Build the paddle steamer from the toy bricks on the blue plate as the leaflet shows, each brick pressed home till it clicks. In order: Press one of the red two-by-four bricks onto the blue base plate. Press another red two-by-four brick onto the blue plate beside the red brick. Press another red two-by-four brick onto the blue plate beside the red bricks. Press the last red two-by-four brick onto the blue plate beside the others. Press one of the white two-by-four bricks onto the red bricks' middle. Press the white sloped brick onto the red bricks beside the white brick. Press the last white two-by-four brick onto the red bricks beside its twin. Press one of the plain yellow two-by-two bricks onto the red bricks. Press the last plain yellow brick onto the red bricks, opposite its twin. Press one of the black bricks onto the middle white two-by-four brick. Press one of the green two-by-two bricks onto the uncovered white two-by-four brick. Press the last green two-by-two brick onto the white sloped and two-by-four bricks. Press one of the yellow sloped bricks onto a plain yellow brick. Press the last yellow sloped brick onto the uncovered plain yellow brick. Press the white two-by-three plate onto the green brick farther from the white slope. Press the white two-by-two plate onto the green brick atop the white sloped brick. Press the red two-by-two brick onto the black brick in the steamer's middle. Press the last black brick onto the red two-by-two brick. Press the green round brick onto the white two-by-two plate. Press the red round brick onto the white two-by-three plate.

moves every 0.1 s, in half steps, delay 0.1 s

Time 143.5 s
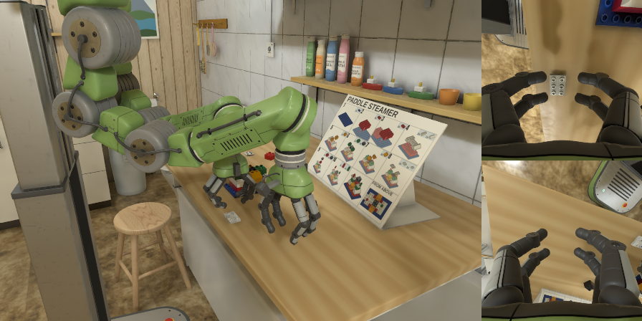C521 R525600409500600501429499571043t519471647i518529647m482529646r482471646e453559431 L493616466499600502590500543042t518529630i518471630m482471631r482529631e432569511

R496496484 L500508488
L499502498
hold
R498500501
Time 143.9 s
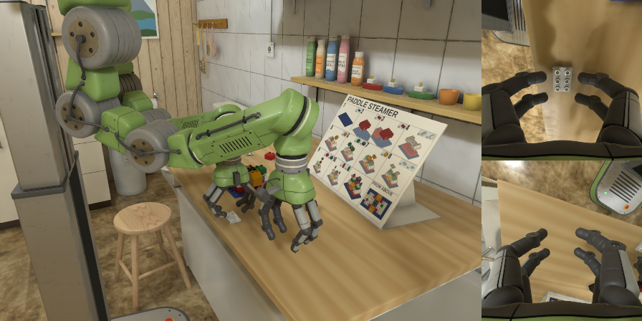C521 R524600404500600500430500571043t519471647i518529647m482529646r482471646e454558429 L493619462500600500591500542042t518529630i518471630m482471631r482529631e433570509

hold
hold
hold
R498498504 L498498504
hold
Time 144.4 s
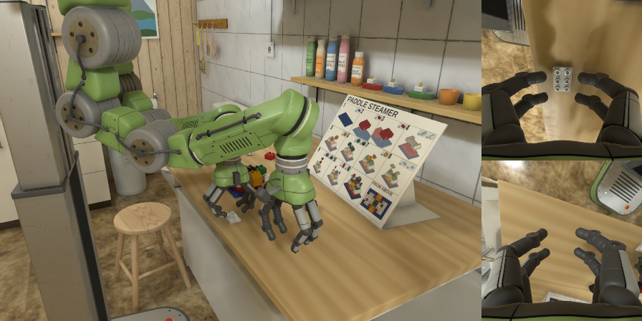C521 R524600404500600500430500571043t519471647i518529647m482529646r482471646e454558429 L493619462500600500591500542042t518529630i518471630m482471631r482529631e433570509

hold
R497498502
hold
L498506501
L498516501
